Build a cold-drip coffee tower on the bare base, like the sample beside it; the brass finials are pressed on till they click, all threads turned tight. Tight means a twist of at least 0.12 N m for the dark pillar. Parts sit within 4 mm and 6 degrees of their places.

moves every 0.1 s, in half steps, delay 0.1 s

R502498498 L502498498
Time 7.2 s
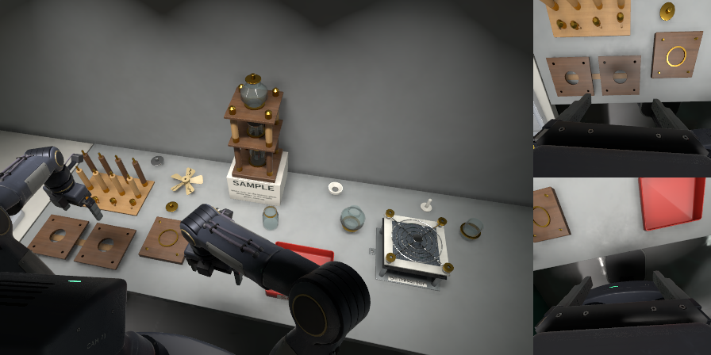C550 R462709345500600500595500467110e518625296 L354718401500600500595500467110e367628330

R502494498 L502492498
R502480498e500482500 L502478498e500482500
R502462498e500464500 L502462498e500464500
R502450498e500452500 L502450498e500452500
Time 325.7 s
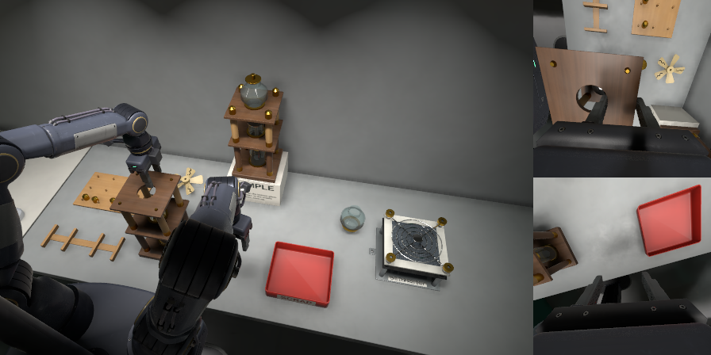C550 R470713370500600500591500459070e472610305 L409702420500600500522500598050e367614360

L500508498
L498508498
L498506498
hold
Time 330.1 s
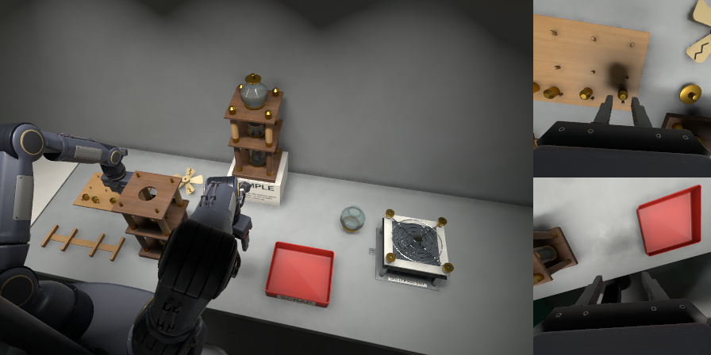C550 R470713370500600500591500459070e472610305 L364761447500600500599500483033e346642400

hold
hold
L502498500
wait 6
L500508498
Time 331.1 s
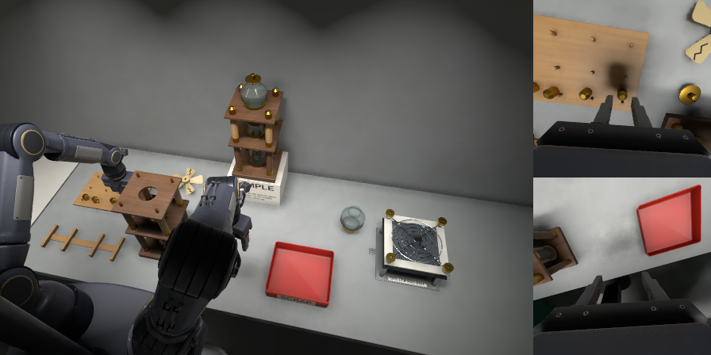C550 R470713370500600500591500459070e472610305 L364761448500600500599500483033e346642400

L499520496498502502500
L499532496
L500536498500500500500
L498530498
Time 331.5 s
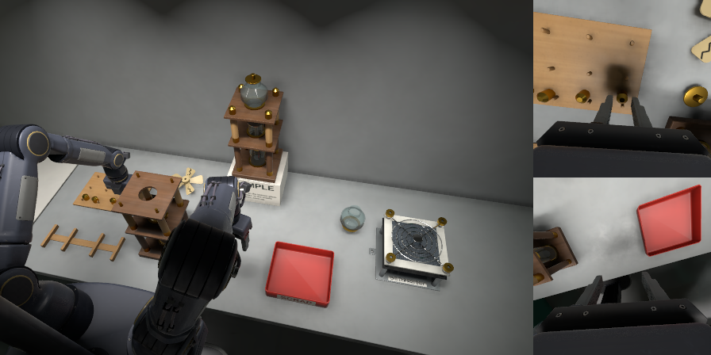C550 R470713370500600500591500459070e472610305 L364766447499600499598501482033e348645401

L500518498
L500508498
hold
hold
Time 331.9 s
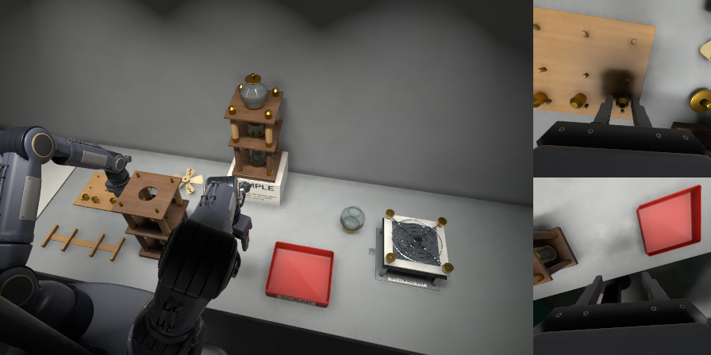C550 R470713370500600500591500459070e472610305 L364769447500600500598500483033e348648403

L500498498500500500467
hold
hold
hold
hold
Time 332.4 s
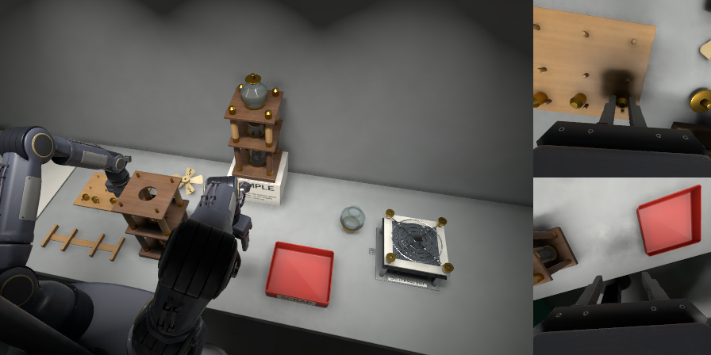C550 R470713370500600500591500459070e472610305 L364769447500600500598500483021e348648403

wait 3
L500480498
L500458498
L502426498
L507404492500502500500
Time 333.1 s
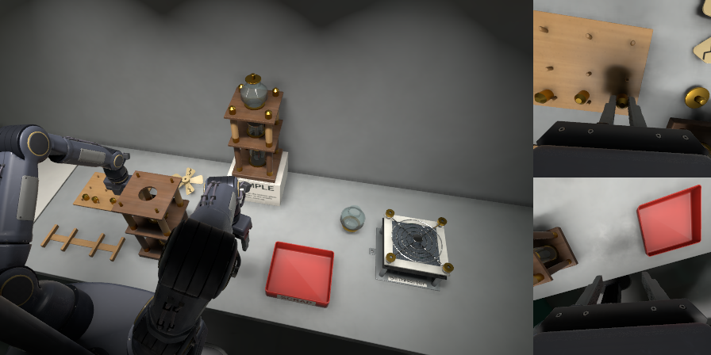C550 R470713370500600500591500459070e472610305 L364764447500600500598500483021e347645401

L515392482500506500500
L523394472500510500500
L528396467500512500500
L529396467498512500500
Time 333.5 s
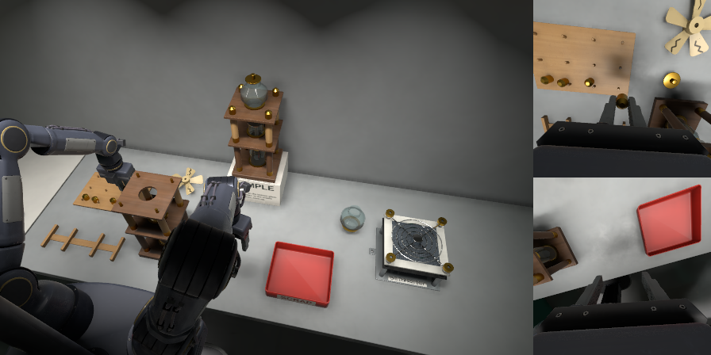C550 R470713370500600500591500459070e472610305 L368743444500600500598500478021e346632392

L527398465498510500500
L527400465500510500500
L531398462500512500500
L534400462500514500500
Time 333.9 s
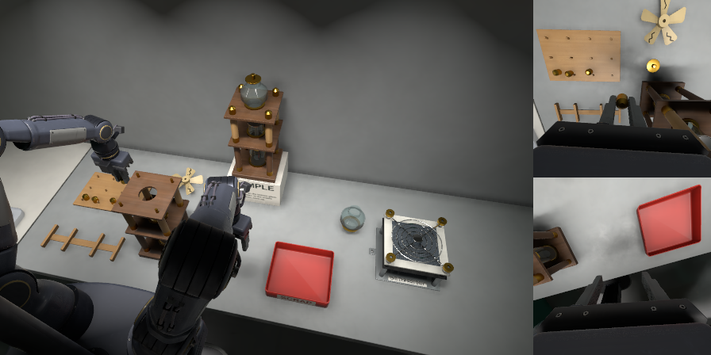C550 R470713370500600500591500459070e472610305 L374722437500600500595500470021e344621380

L534404462498514500500
L536404459500514500500
L539408452500516500500
L544420447500518500500
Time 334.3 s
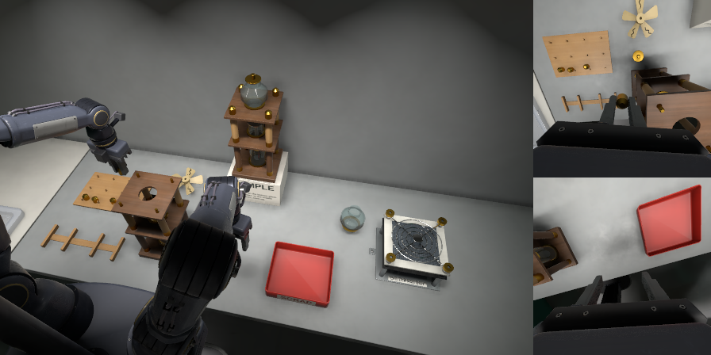C550 R470713370500600500591500459070e472610305 L381702429500600500592500461021e341614369

L555446436498522500500
L567468424498526500500
L572482416500528500500
L570484417500528500500
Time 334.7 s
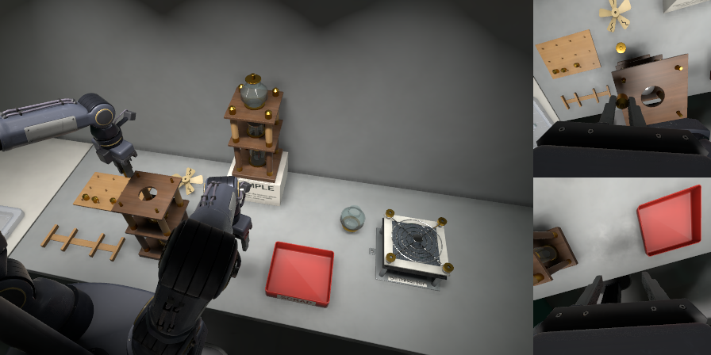C550 R470713370500600500591500459070e472610305 L394692415499600500584501446021e341611362

L570486419500528498500
L570486417500528498500
L563486424500524500500
L555488434500522500500
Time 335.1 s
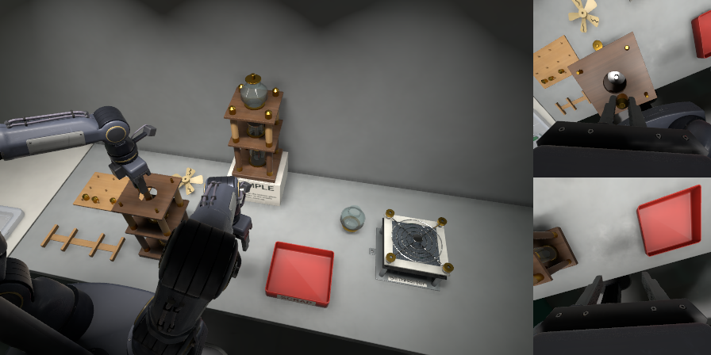C550 R470713370500600500591500459070e472610305 L409689399500600500572501430021e344609358

L541490452498516500500
L524494470498510498500
L511496485
hold
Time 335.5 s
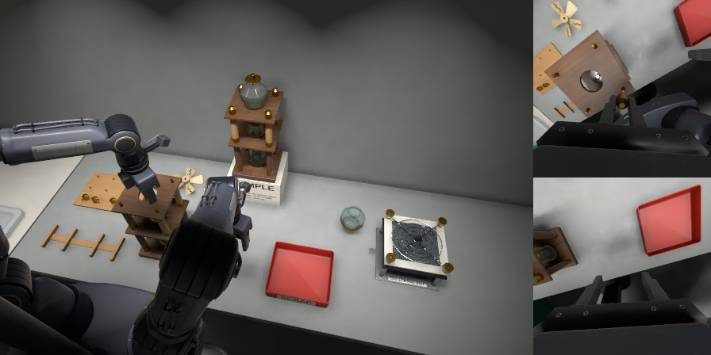C550 R470713370500600500591500459070e472610305 L417687390500600499564500423021e348609357

hold
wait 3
L496500499
hold
hold
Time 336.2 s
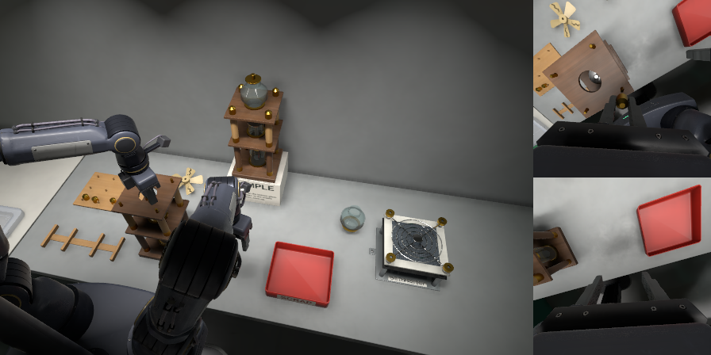C550 R470713370500600500591500459070e472610305 L417687390500600499564500423021e348609357

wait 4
L499514496
L500530498
L498544498
L498548498
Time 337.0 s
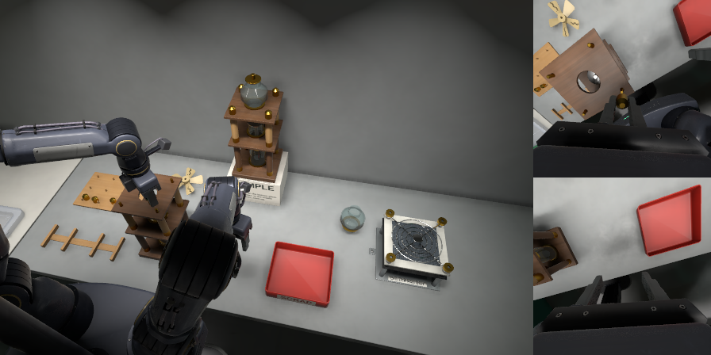C550 R470713370500600500591500459070e472610305 L417690390500600499564500423021e349609358

L498540498502502500500
L498528498
L500518498
L500518498
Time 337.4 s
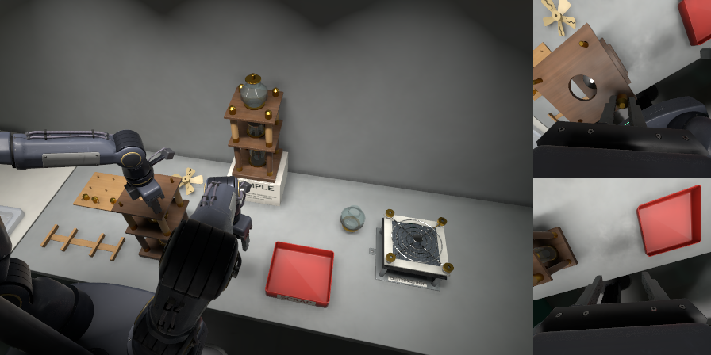C550 R470713370500600500591500459070e472610305 L417699390500600500564500423021e351610360

L498516498
L498514498
L498520498
L498522498
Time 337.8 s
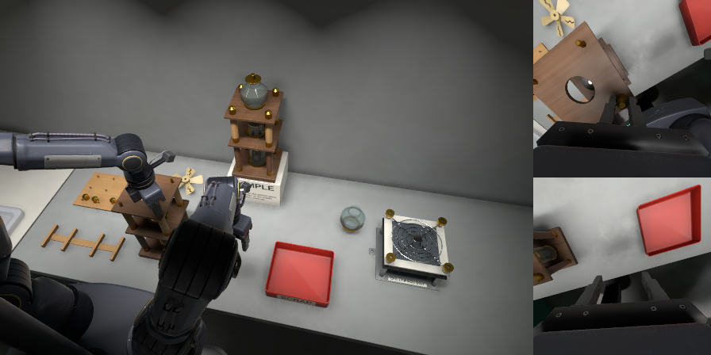C550 R470713370500600500591500459070e472610305 L417701390500600500564500423021e351610360

L496522499
hold
hold
hold
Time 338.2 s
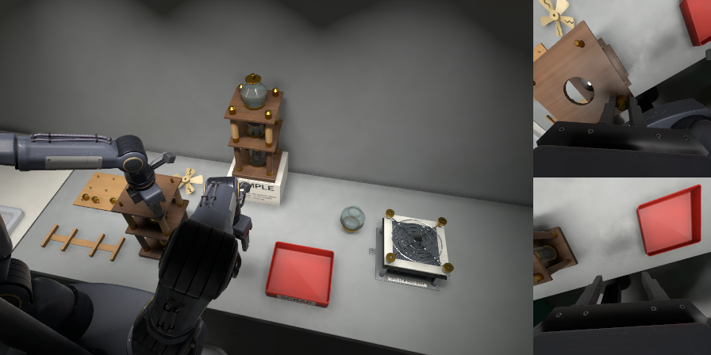C550 R470713370500600500591500459070e472610305 L417702390500600501564500423021e352611361

hold
L497508497
L497504497
L497500497
L495496497498500502511
hold
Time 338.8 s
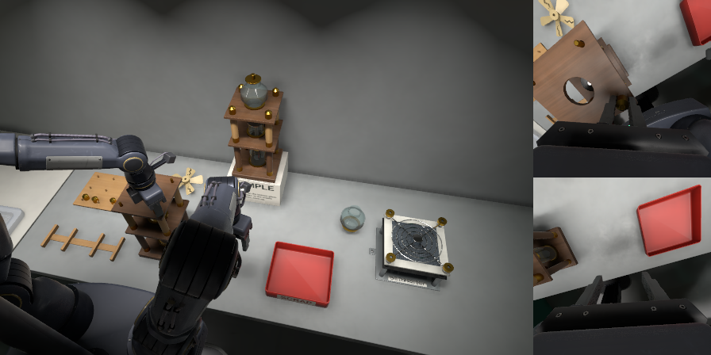C550 R470713370500600500591500459070e472610305 L417702390500600500564500423021e352611360

L498496498
hold
hold
hold
L500480498
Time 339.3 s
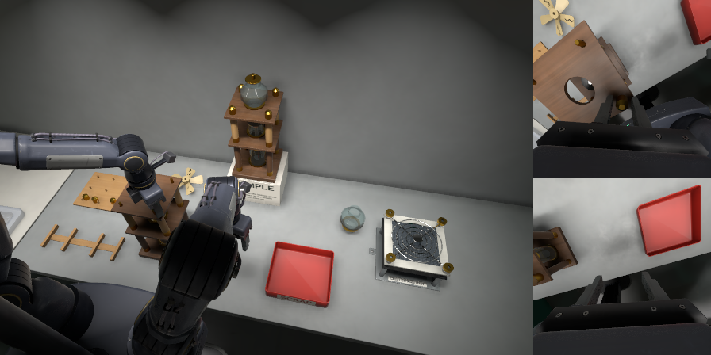C550 R470713370500600500591500459070e472610305 L417702390499600500564500423032e352611361

L498456498
L496430499500498498500
L490420502500496500500
L472464521500488500500
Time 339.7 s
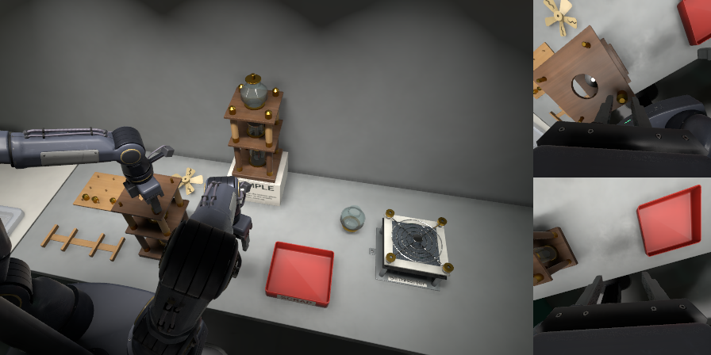C550 R470713370500600500591500459070e472610305 L417694390500600500564500423032e350610359

L449520540500478500500
L427538559500468500500
L417526568500464500500
L413516569502462500500
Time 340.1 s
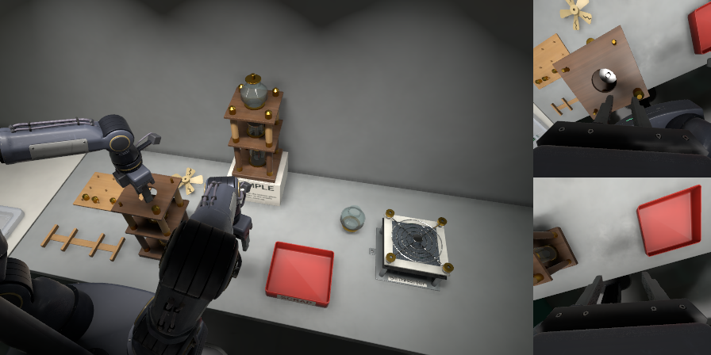C550 R470713370500600500591500459070e472610305 L408693398500600500574500433032e345609358

L413516569502462500500
L415516568502462500500
L417520568500462500500
L422534564500464502500
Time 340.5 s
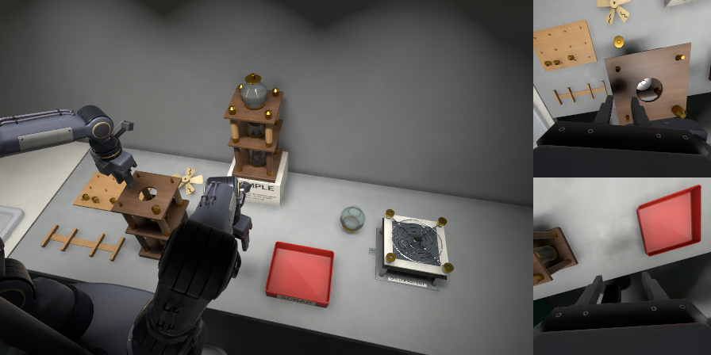C550 R470713370500600500591500459070e472610305 L390696412500600500590500455032e339610359

L426550562500468502500
L434568554502472500500
L443580546502474500500
L449586540500476500500
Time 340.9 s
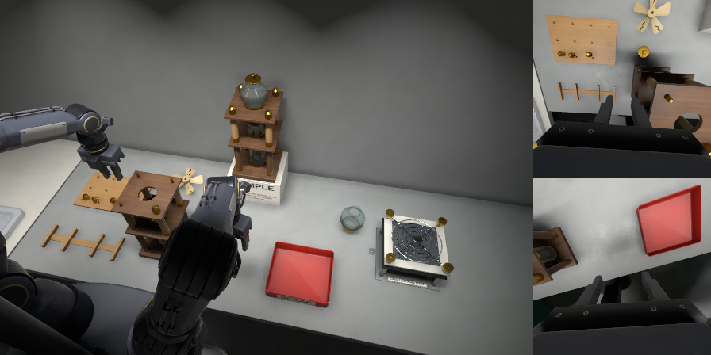C550 R470713370500600500591500459070e472610305 L375706425500600500597500478032e338613365

L449590540500478500500
L451586540502480500500
L449588540502478502500
L451588540502478502500
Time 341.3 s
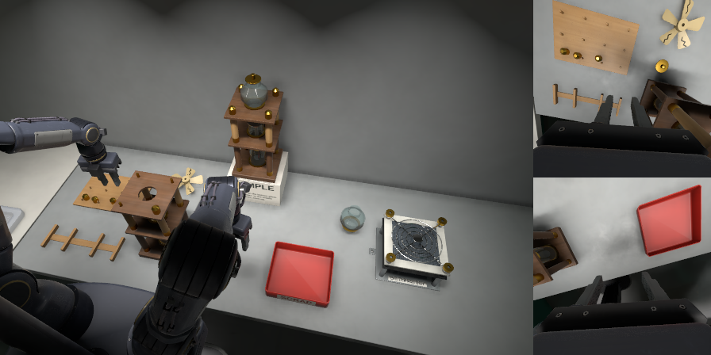C550 R470713370500600500591500459070e472610305 L364725434500600500600500494032e339619376

L449590540502478500500
L451586540502478500500
L451584540500478500500
L455582537500480500500
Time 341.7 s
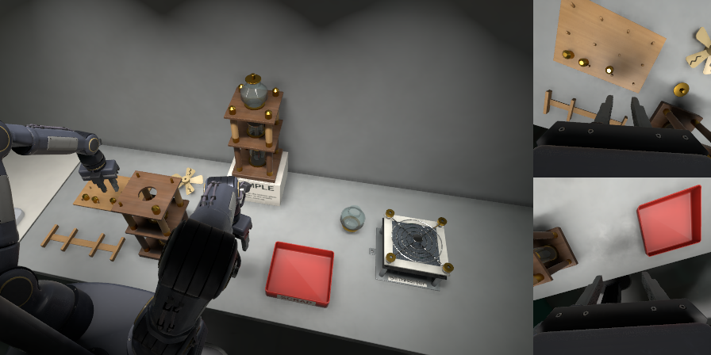C550 R470713370500600500591500459070e472610305 L354743442500600500600500510032e340629388

L458572534502482500500
L470552523502486500500
L480532513
L493512504502496500500
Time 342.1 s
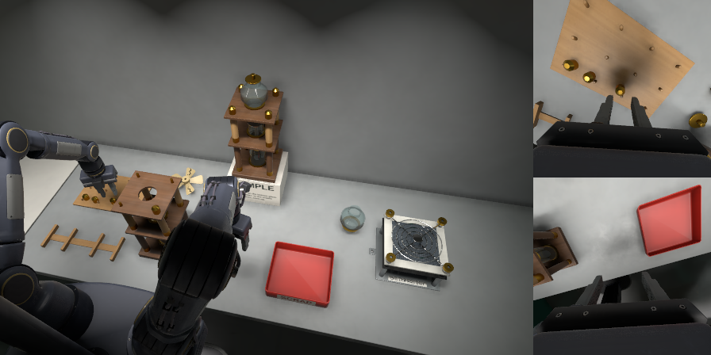C550 R470713370500600500591500459070e472610305 L346758449500600500597500523032e339640398

hold
hold
hold
hold
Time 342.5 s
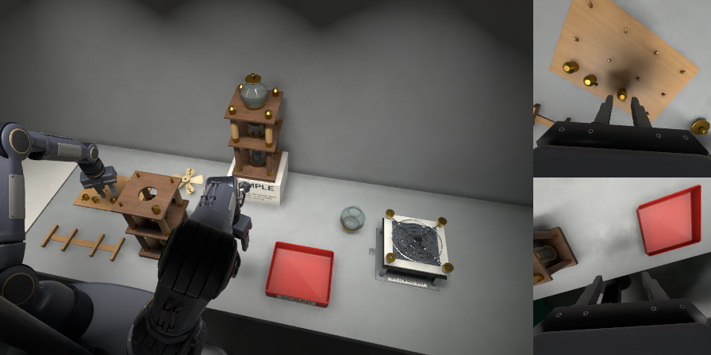C550 R470713370500600500591500459070e472610305 L345760450500600501597500525032e338641399

L502498500
hold
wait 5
L499510496498500500500
L499522494
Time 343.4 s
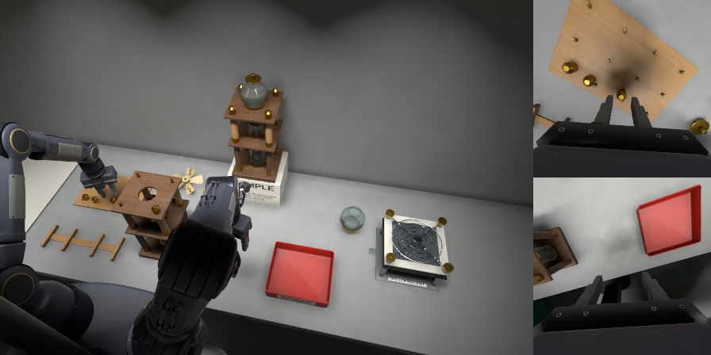C550 R470713370500600500591500459070e472610305 L345760450500600501597500524032e339641399

L499536494
L499540496
L499534496
L500522498
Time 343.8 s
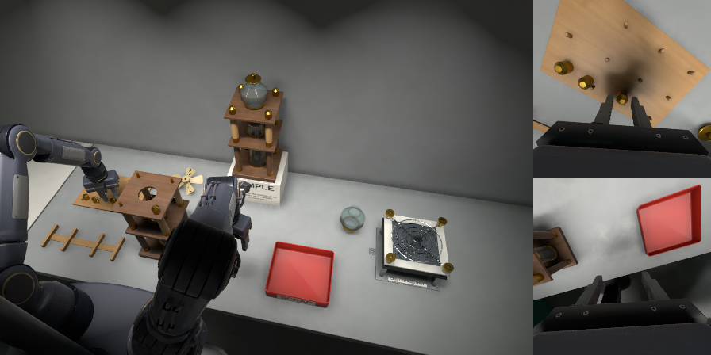C550 R470713370500600500591500459070e472610305 L345766449500600500597501524032e339646402

L500508498
hold
hold
L500498498500500500468
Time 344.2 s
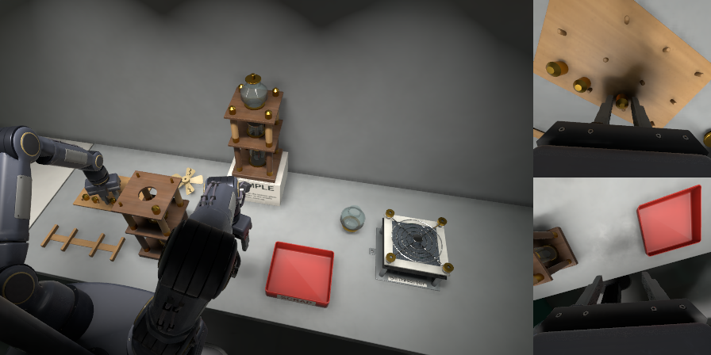C550 R470713370500600500591500459070e472610305 L345769449500600500597500524032e339648403

hold
hold
hold
hold
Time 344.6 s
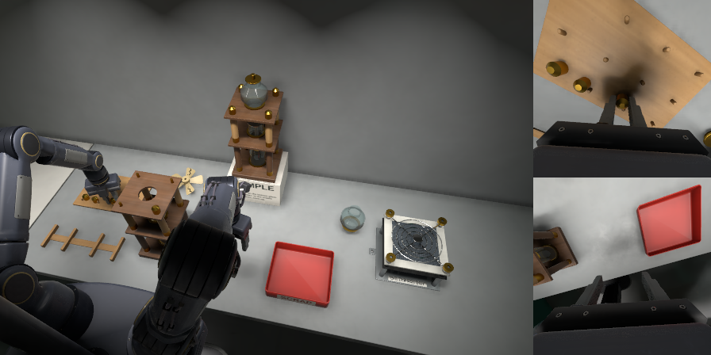C550 R470713370500600500591500459070e472610305 L345769449500600500597501524021e339648403

hold
L500478500
L500454498
L501422496
L506402488500504500500
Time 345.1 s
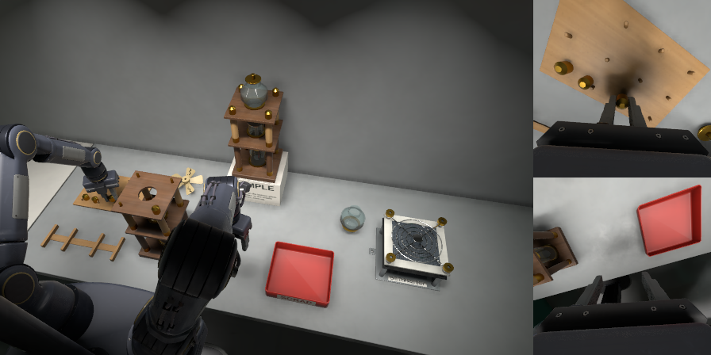C550 R470713370500600500591500459070e472610305 L345764449500600500597500524021e339645401

L523398472500514500500
L539408452500522500500
L548416440500526500500
L550416438498526500500
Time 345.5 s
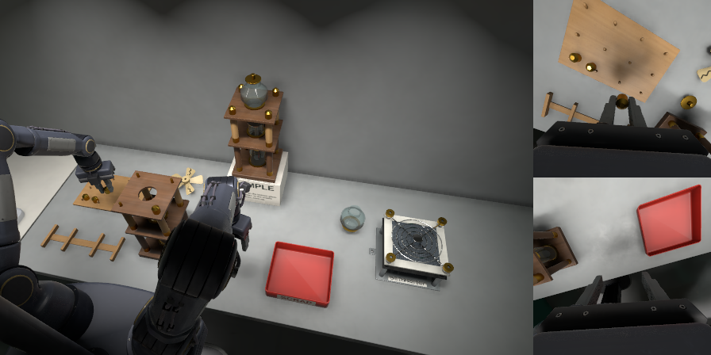C550 R470713370500600500591500459070e472610305 L350744443500600501599500514021e339631390

L550418438498526498500
L550416438498528498500
L549416436500528500500
L549418436500528500500
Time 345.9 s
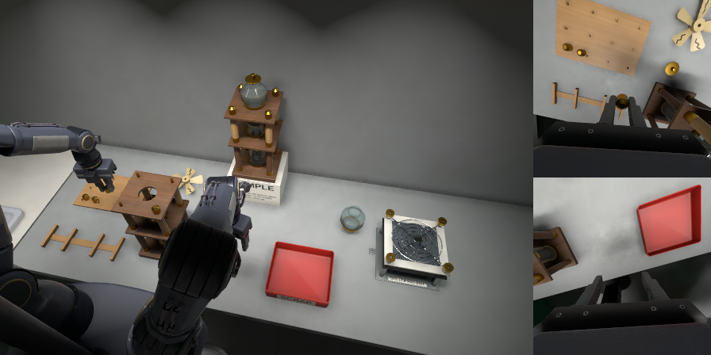C550 R470713370500600500591500459070e472610305 L361727430500600500600500494021e338619376

L550418438500528500500
L550416438498528500500
L550418438498528500500
L550418438500528500500
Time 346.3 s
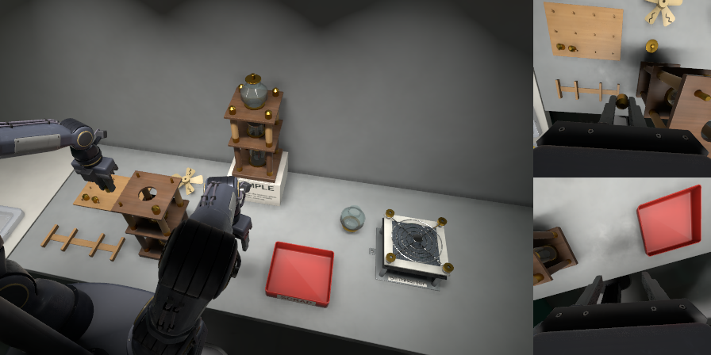C550 R470713370500600500591500459070e472610305 L371710418500600500597500474021e335612363

L551424435500528500500
L552430431498530500500
L553438433498530498500
L548448440500528498500
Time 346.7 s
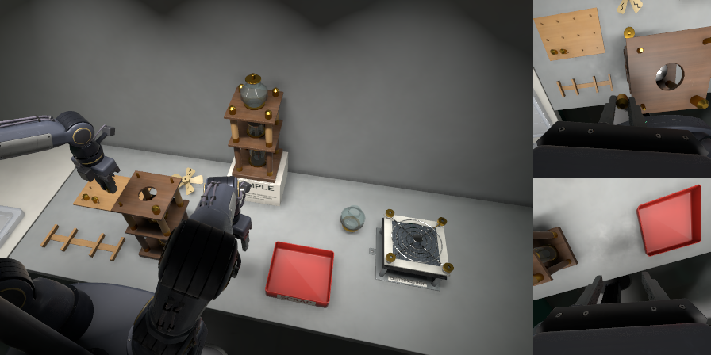C550 R470713370500600500591500459070e472610305 L382695404499600500589501455021e331609353

L537462453500520500500
L522476470500512500500
L509488486
hold
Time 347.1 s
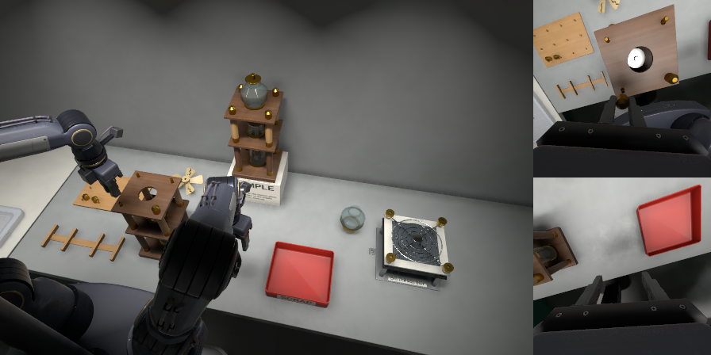C550 R470713370500600500591500459070e472610305 L389688396500600500582500443021e330608349

hold
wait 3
L497500497
hold
hold
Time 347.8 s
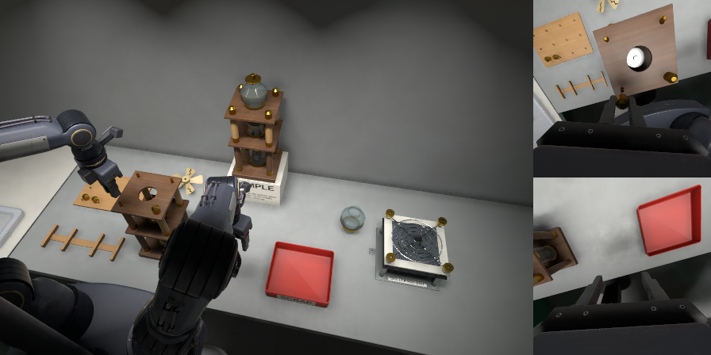C550 R470713370500600500591500459070e472610305 L389688396500600500583500444021e330608349

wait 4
L500514498
L500532500
L500544500
L500546498
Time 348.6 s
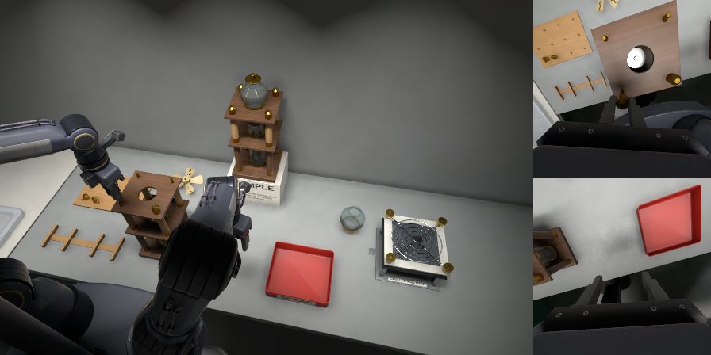C550 R470713370500600500591500459070e472610305 L389692396500600500583500444021e331608350

L499538496
L499528496
L500520498
L498518498
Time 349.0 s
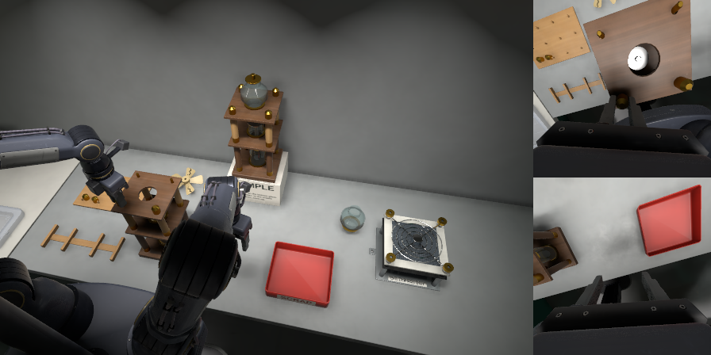C550 R470713370500600500591500459070e472610305 L390700396500600500583500444021e333608352

L498516498
L498516498
L498520498
L498524498
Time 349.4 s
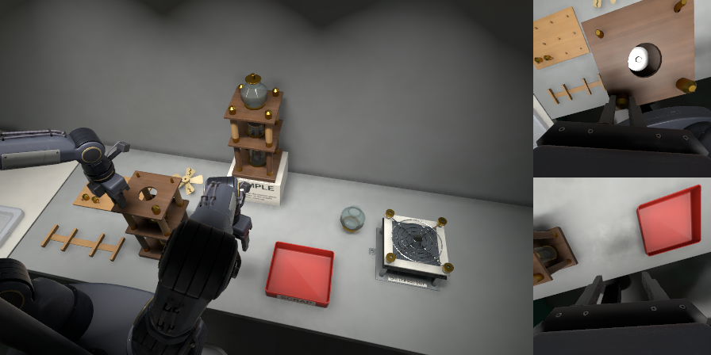C550 R470713370500600500591500459070e472610305 L390701396500600500583500444022e334608353

hold
hold
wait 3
L497508497
L497504497
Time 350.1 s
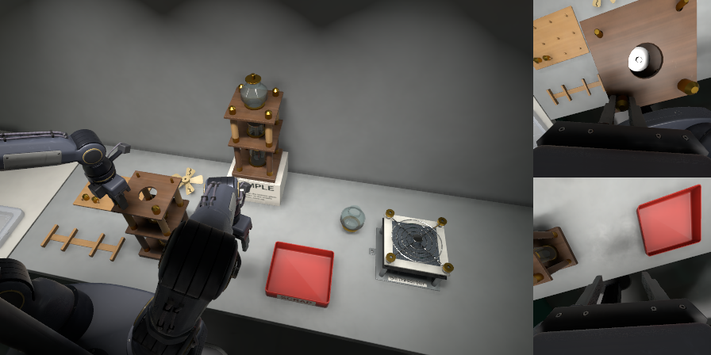C550 R470713370500600500591500459070e472610305 L390702396500600500583500444021e334608354

L498500498
L498496498498502500510
L497496497500502500509
L499496496500500500500
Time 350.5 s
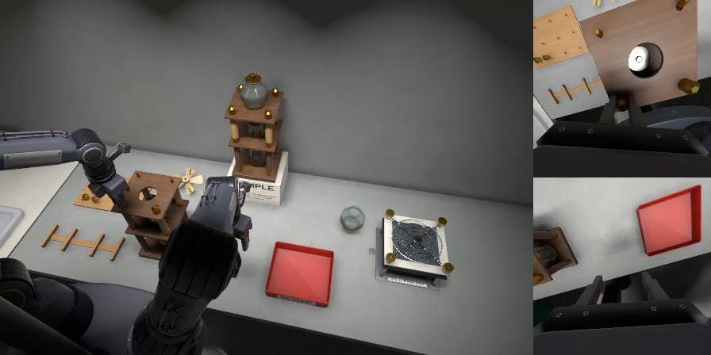C550 R470713370500600500591500459070e472610305 L389702396500600499582500443024e334608353

hold
L500496498
L498484498
L498470498
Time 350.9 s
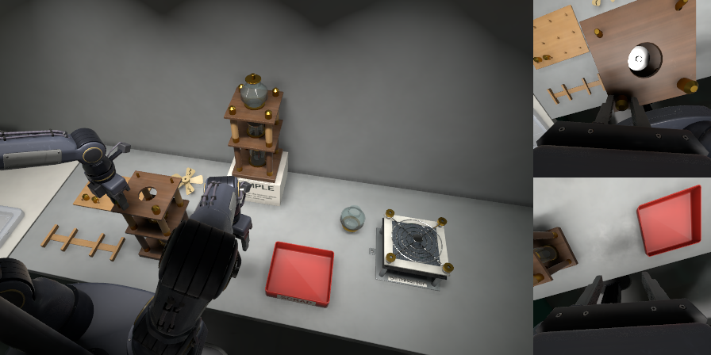C550 R470713370500600500591500459070e472610305 L390701396500600499582500443030e334608353

L500468498
L500474498
L500484498
L498492498
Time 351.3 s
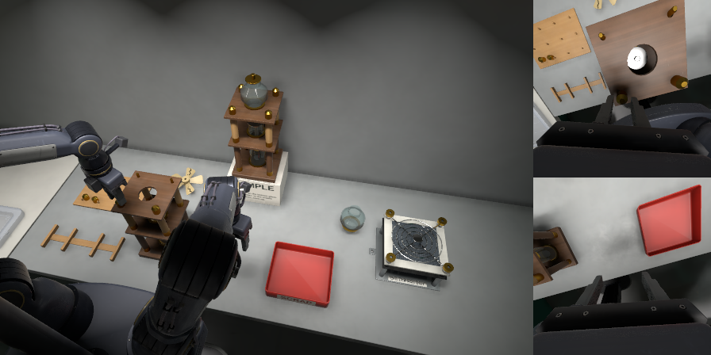C550 R470713370500600500591500459070e472610305 L390696396500600500582500443030e332608352

hold
L497500497502500500470
hold
L500498498500500500500
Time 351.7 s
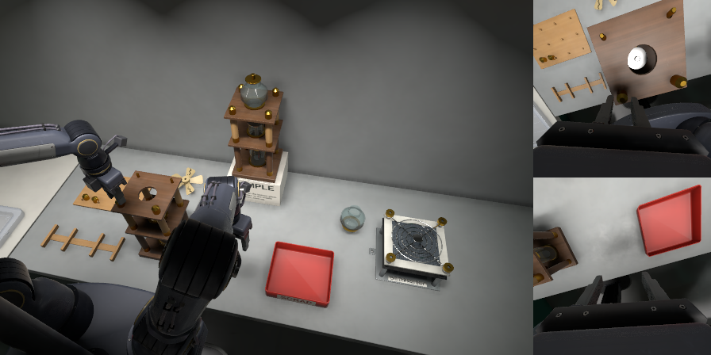C550 R470713370500600500591500459070e472610305 L389695396500600500582500443030e332608351

hold
hold
hold
L497500497
L497506497
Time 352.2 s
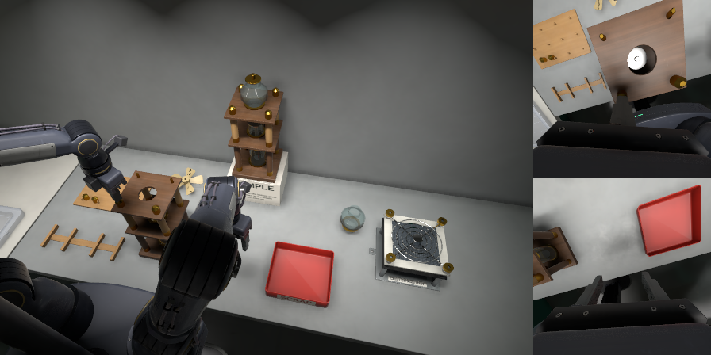C550 R470713370500600500591500459070e472610305 L390695396500600500582500443000e332608351

L500510498
L500514498
L500518498
L498522498
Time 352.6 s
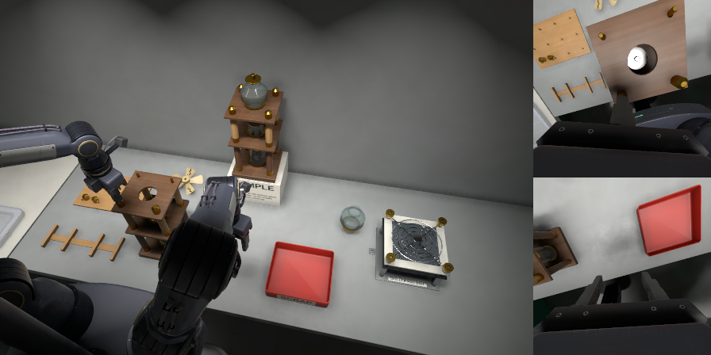C550 R470713370500600500591500459070e472610305 L390696396500600500582500443000e332608352

L498526498
L498526498
hold
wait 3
L498508498
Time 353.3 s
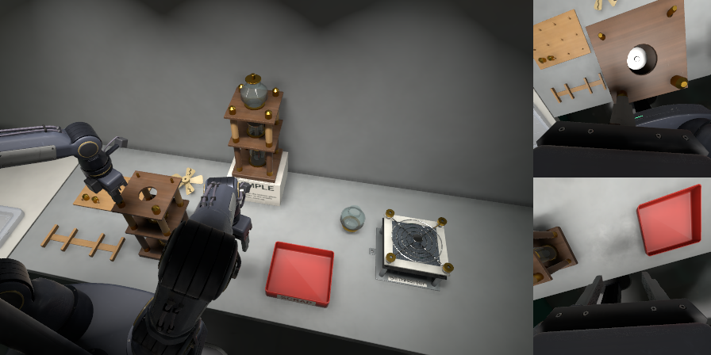C550 R470713369500600500591500459070e472610306 L390696396500600501582500443000e332608352

L498484498
L498444500
L494416501500498500510
L475454518500484500508
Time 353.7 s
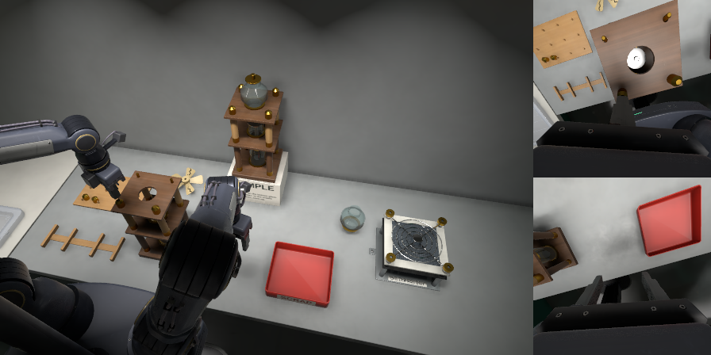C550 R470713370500600500591500459070e472610305 L389689397500600500582500443000e331608350

L453514539500470500511
L438560553500462500500
L438572553500460500506
L438576553502460500500
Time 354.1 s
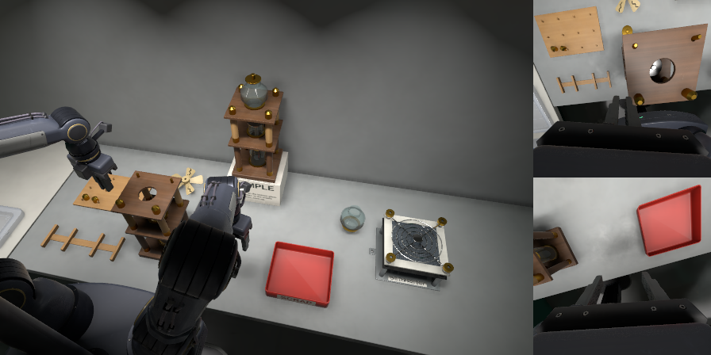C550 R470713370500600500591500459070e472610305 L380693405500600499592500461010e329608350

L438576553502460500506
L438576551500460500500
L438576551500460500500
L440574552502460502500
